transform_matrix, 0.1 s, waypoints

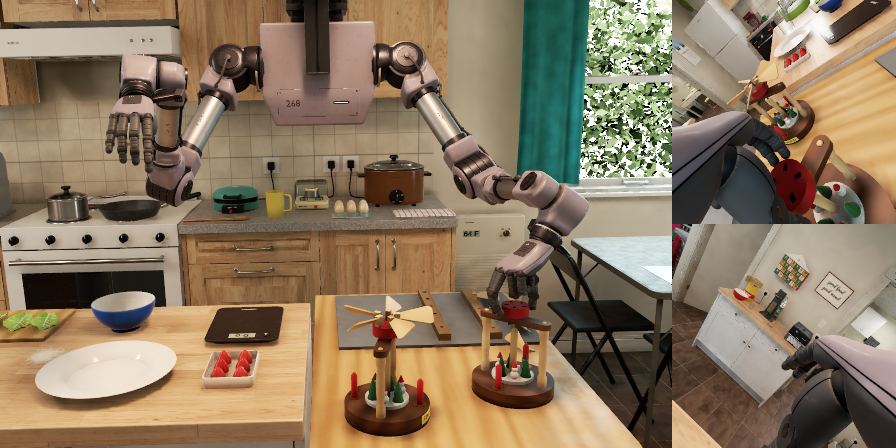R 549 -320 1351, 25 4 -97, 95 16 26, 96, tips 15 -12 123, 26 105 124, 5 106 125, -16 106 122, -40 102 103. L 521 384 1042, 6 1 -100, -32 95 -1, 65, tips 15 -5 124, 24 -84 125, 5 -85 126, -12 -41 59, -27 -38 54. Base. Camera 1737 12 1485, -98 1 -21, 2 100 -2
right matrix: -0.171 0.952 0.253 0.549 0.985 0.165 0.043 -0.320 0.000 0.257 -0.966 1.351; gripper: 0.096; thumb: 0.015 -0.012 0.123; index: 0.026 0.105 0.124; middle: 0.005 0.106 0.125; ring: -0.016 0.106 0.122; little: -0.040 0.102 0.103
left matrix: -0.946 -0.319 0.057 0.521 -0.319 0.948 0.008 0.384 -0.056 -0.010 -0.998 1.042; gripper: 0.065; thumb: 0.015 -0.005 0.124; index: 0.024 -0.084 0.125; middle: 0.005 -0.085 0.126; ring: -0.012 -0.041 0.059; little: -0.027 -0.038 0.054
base: 0.000 0.000 0.000

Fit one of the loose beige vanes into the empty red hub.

left matrix: -0.948 -0.315 0.045 0.521 -0.315 0.949 0.010 0.385 -0.046 -0.005 -0.999 1.042; thumb: 0.015 -0.006 0.124; index: 0.024 -0.085 0.125; ring: -0.012 -0.040 0.063; little: -0.027 -0.038 0.057
